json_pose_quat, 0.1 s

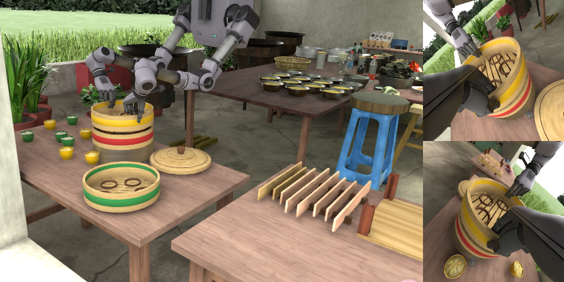R 554 -137 205, -1 0 -100, 0 100 0, 3, tips 15 40 124, 21 57 125, 5 58 125, -12 43 56, -28 40 51. L 554 130 205, -2 0 -100, 0 100 0, 3, tips 15 -38 124, 21 -56 125, 5 -56 125, -12 -43 56, -28 -40 51. Base. Camera 1334 1536 711, -61 -71 -35, -77 64 5
{"right": {"position": [0.554, -0.137, 0.205], "rotation": [0.007, 0.000, -1.000, 0.001], "gripper": 0.003, "thumb": [0.015, 0.040, 0.124], "index": [0.021, 0.057, 0.125], "middle": [0.005, 0.058, 0.125], "ring": [-0.012, 0.043, 0.056], "little": [-0.028, 0.040, 0.051]}, "left": {"position": [0.554, 0.130, 0.205], "rotation": [0.009, 0.001, -1.000, 0.000], "gripper": 0.003, "thumb": [0.015, -0.038, 0.124], "index": [0.021, -0.056, 0.125], "middle": [0.005, -0.056, 0.125], "ring": [-0.012, -0.043, 0.056], "little": [-0.028, -0.040, 0.051]}, "base": [0.000, 0.000, 0.000]}

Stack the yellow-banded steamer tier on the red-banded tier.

{"right": {"position": [0.555, -0.137, 0.197], "rotation": [0.006, -0.001, -1.000, 0.001], "gripper": 0.000, "thumb": [0.022, 0.070, 0.109], "index": [0.020, 0.039, 0.117], "middle": [0.005, 0.043, 0.118], "ring": [-0.012, 0.042, 0.056], "little": [-0.027, 0.040, 0.051]}, "left": {"position": [0.554, 0.130, 0.197], "gripper": 0.000, "thumb": [0.019, -0.068, 0.109], "index": [0.019, -0.040, 0.118], "middle": [0.005, -0.041, 0.117]}}
